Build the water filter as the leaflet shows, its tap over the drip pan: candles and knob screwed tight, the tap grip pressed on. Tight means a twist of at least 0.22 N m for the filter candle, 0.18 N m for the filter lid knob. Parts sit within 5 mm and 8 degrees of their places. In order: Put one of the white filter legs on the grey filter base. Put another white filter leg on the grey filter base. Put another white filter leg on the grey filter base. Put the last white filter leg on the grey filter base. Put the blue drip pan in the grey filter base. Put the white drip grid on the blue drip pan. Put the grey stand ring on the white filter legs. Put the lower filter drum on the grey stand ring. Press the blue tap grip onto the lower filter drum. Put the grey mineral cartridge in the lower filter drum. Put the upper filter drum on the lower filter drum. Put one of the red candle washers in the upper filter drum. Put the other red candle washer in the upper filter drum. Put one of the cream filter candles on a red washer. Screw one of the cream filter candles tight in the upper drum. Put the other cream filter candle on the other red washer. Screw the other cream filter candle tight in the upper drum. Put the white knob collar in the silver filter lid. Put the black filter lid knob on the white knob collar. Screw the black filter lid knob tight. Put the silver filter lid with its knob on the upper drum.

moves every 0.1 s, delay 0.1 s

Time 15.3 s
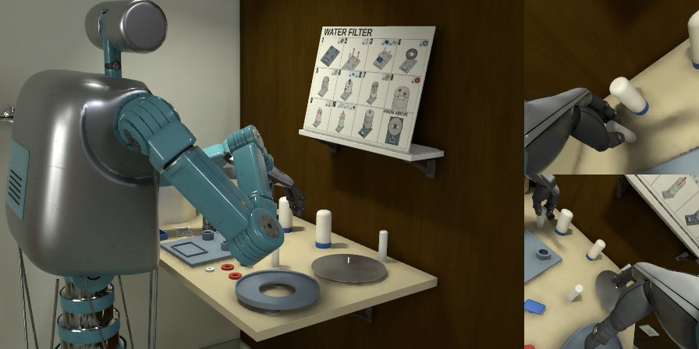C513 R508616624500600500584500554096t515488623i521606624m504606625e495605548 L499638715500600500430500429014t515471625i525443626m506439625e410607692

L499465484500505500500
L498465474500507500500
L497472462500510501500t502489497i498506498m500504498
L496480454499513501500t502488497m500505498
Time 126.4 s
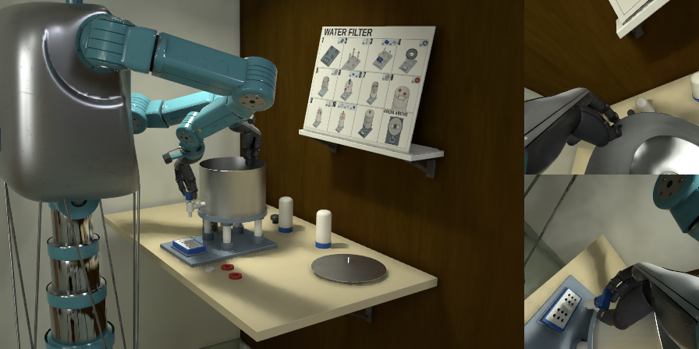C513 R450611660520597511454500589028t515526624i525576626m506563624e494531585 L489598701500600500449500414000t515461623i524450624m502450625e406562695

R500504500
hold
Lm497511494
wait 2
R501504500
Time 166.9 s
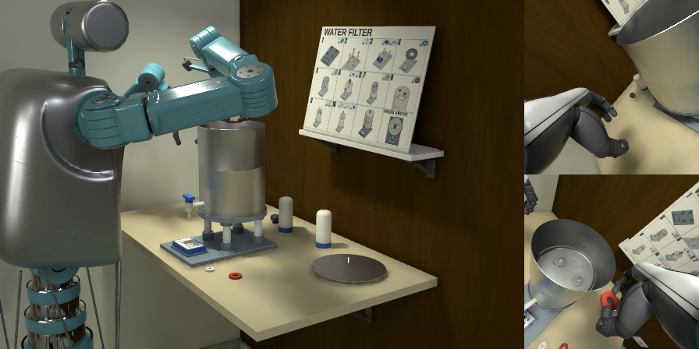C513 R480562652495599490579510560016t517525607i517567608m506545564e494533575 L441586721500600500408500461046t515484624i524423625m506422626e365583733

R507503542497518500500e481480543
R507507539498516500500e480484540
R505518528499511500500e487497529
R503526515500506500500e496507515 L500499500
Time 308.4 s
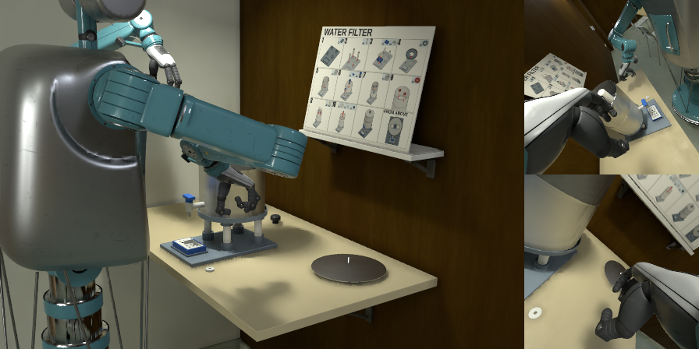C513 R482616616500600500590500545022t516521606i517572608m506544574e507560547 L425547707500600500421500561047t516484624i524422625m506422625e351528697

R475542518500504500500 L485501527501482500500
R476541517500504500500 L487500525501484500500
R477539515501503500500 L488500522500486500500
R480534513501503500500 L491500517500489500500
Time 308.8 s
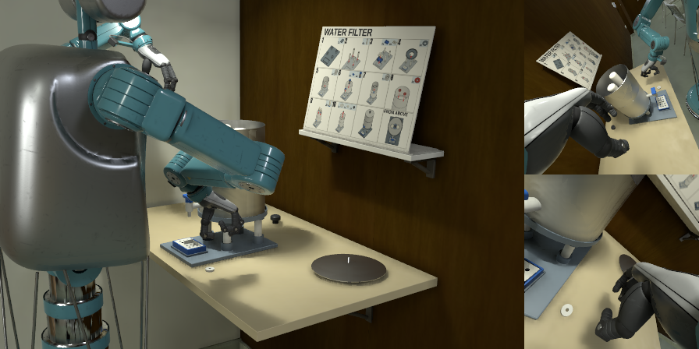C513 R472634624500600500592500539022t516521606i517572607m506544574e497571558 L419548718500600500408500539047t516484624i524422625m506422625e346529695

R483528511500503500500 L493500512501491500500
R488520509 L496500507
R492513506501501500500
R497507503 L500500500500500500500
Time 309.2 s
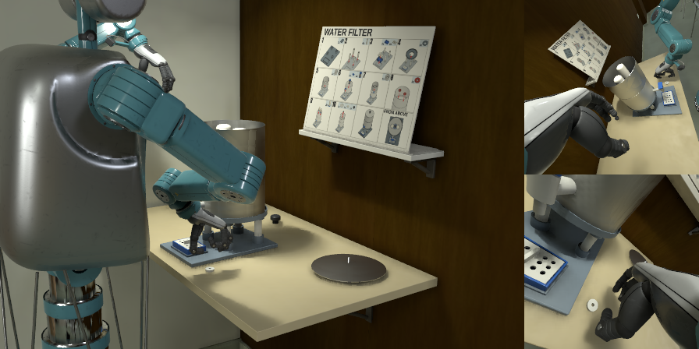C513 R465645628500600500593500536022t516521606i517572607m506544574e487578564 L416548723500600500404500529047t516484624i524422625m506422625e343529694

hold
hold
hold
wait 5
R499508503e493510497
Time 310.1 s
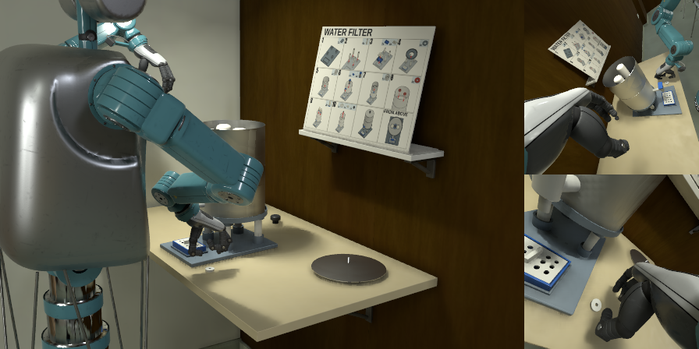C513 R465646629500600500593500536022t516521606i517572607m506544574e486579565 L416548722500600500404500529047t516484624i524422625m506422625e343529694

R499517504499500500500e487515498
R499521503e488511500
R500519502e492505502
R499516500e495502502
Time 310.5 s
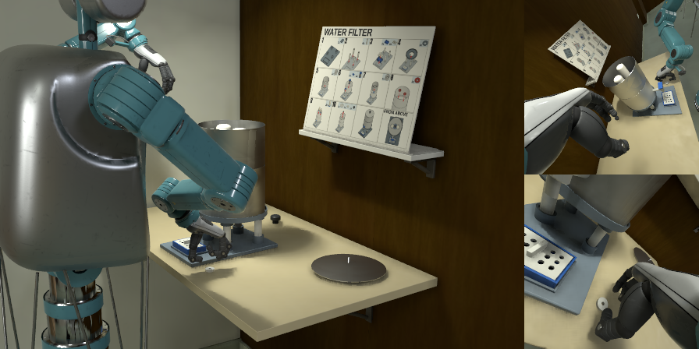C513 R465652630500600499593501536022t516521606i517572607m506544574e482583564 L416548722500600500404500529047t516484624i524422625m506422625e343530694

R499512500
R500506500
hold
hold
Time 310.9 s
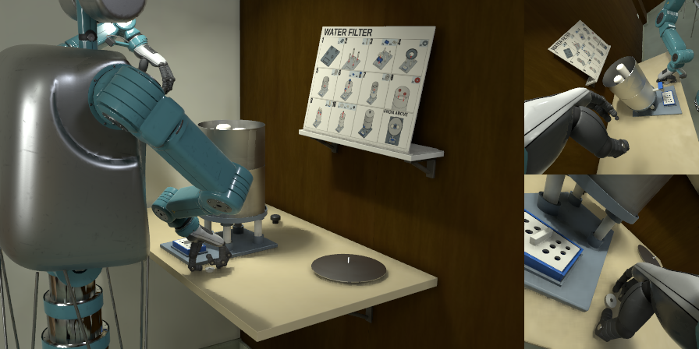C513 R464657630500600499593500536022t516521606i517572607m506544574e480584565 L416548722500600500404500529047t516484624i524422625m506422625e343529694

Rt501502500i500497500
Rt501505500i501495500
hold
Ri500495500
Ri500495500
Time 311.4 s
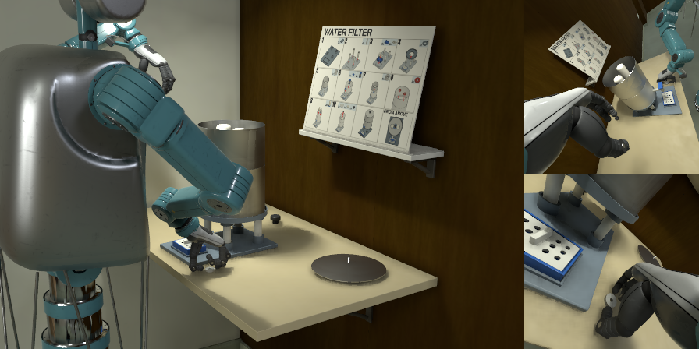C513 R464657630500600500593500536016t517525606i517568607m506544574e480584565 L416548722500600500404500529047t516484624i524422625m506422625e343529694

Rt500502500i500495500
Rt500502500i500495500
Rt500503500i500495500
Rt501504500i501495500
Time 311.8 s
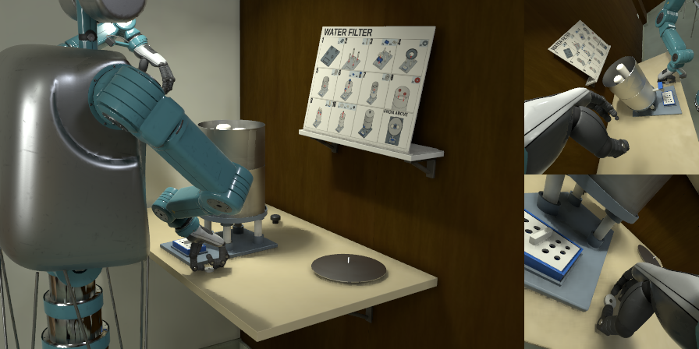C513 R464657630500600500593500536011t517527606i518563608m506544574e480584565 L416548722500600500404500529047t516484624i524422625m506422625e343529694

Rt500501500i500499500
R500501500t500502499i500498498m500500499
Rt500503499i500497498m500500497
hold
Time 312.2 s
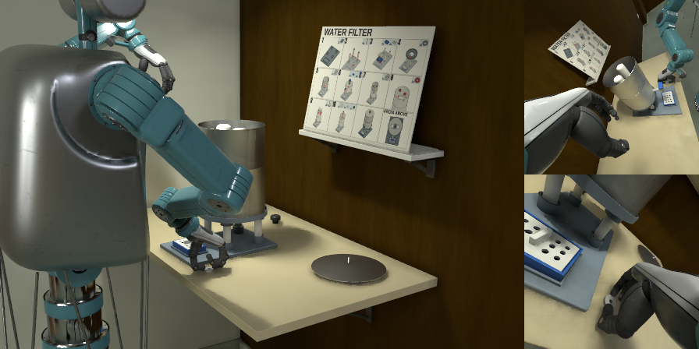C513 R464657630500600500593500536009t517529606i518562608m506544573e480584565 L416548722500600500404500529047t516484624i524422625m506422625e343529694

Ri501496498m500500497
Rm500500497
Rm500500497
R500500500
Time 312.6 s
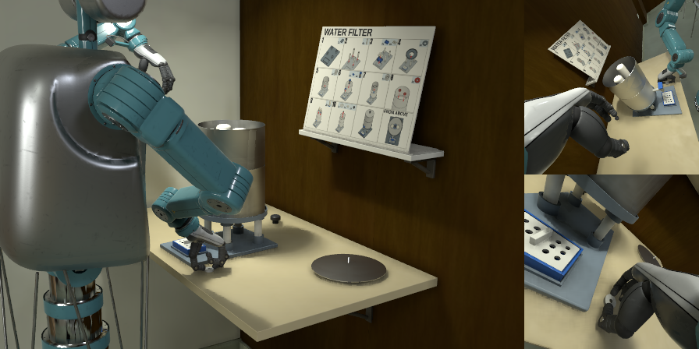C513 R464657630500600500593500536008t517530607i518562608m506544569e480584565 L416548722500600500404500529047t516484624i524422625m506422625e343529694

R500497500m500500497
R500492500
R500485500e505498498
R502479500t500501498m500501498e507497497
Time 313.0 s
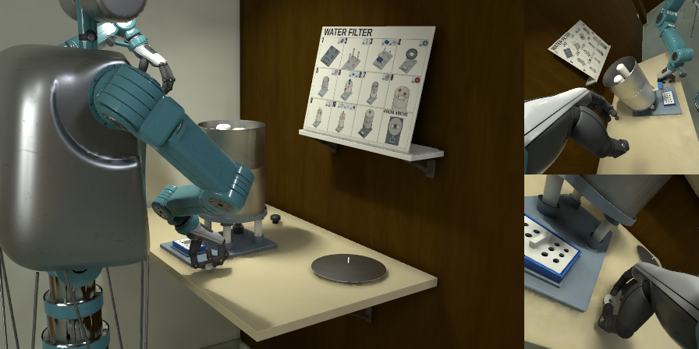C513 R464655630500600500593500536008t517530607i518562608m506544566e481583565 L416548722500600500404500529047t516484624i524422625m506422625e343530694

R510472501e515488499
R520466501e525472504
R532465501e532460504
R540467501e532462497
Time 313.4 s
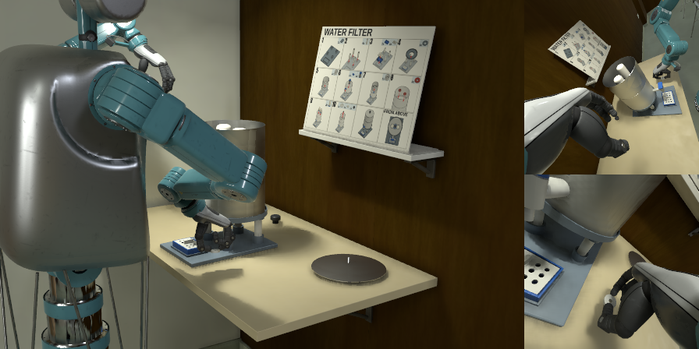C513 R470642630500600500593500536009t518529606i518562608m506545564e488577564 L416548722500600500404500529047t516484624i524422625m506422625e343530694

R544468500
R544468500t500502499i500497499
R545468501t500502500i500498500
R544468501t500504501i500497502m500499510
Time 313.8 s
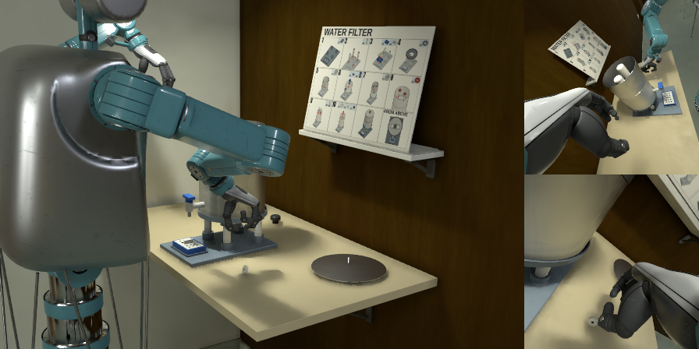C513 R489628630500600500593500536005t518531605i519558606m506545564e500563561 L416548722500600500404500529047t516484624i524422625m506422625e343530694

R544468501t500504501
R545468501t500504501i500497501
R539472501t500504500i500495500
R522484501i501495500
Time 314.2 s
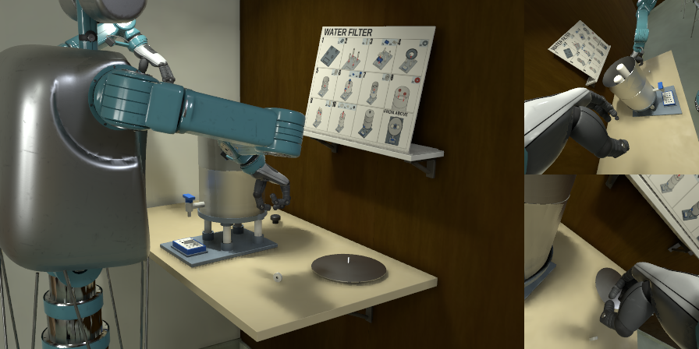C513 R508615631500600500593500536000t518535606i519555608m506543574e507553555 L416548722500600500404500529047t516484624i524422625m506422625e343530694

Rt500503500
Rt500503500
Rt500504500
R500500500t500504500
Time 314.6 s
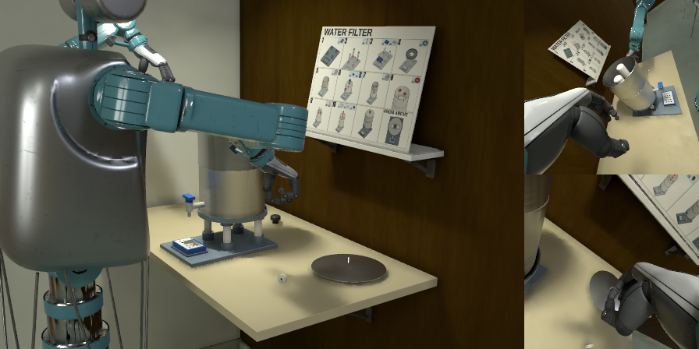C513 R511612631500600500593500536000t518538607i520551608m506544574e509550553 L416548722500600500404500529047t516484624i524422625m506422625e343530694

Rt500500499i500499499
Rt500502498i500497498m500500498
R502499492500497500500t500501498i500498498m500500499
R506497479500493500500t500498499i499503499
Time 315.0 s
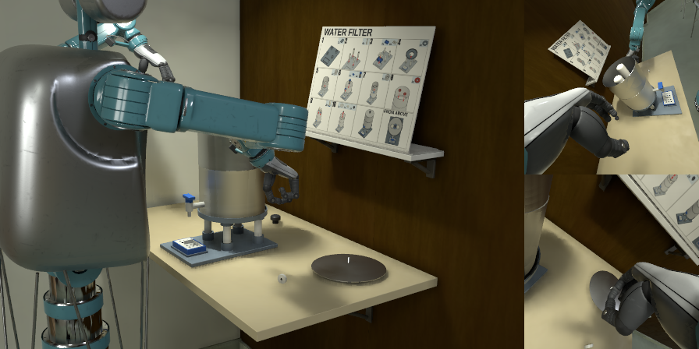C513 R511612631500600500593500536000t517539606i519551608m506544573e509550553 L416548722500600500404500529047t516484624i524422625m506422625e343530694

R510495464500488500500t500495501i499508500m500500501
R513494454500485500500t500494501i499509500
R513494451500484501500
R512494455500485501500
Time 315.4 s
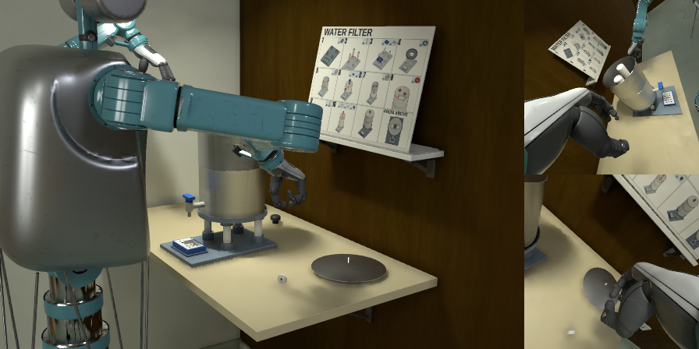C513 R516610615500600500585500553002t517535606i518559607m506544574e514546536 L416548722500600500404500529047t516484624i524422625m506422625e343530694

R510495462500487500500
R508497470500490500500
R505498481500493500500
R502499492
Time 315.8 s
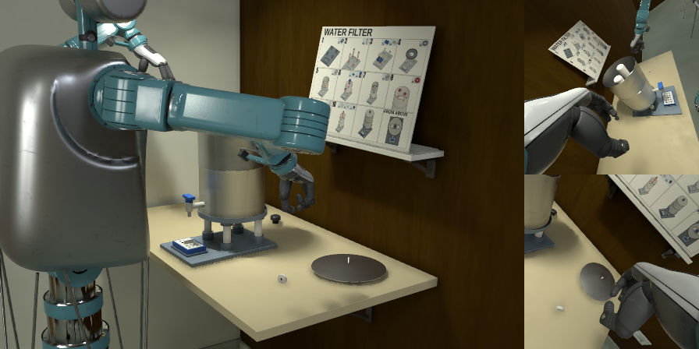C513 R520608600501600500575499567004t517533607i518560607m506544574e515543514 L416548722500600500404500529047t516484624i524422625m506422625e343530694

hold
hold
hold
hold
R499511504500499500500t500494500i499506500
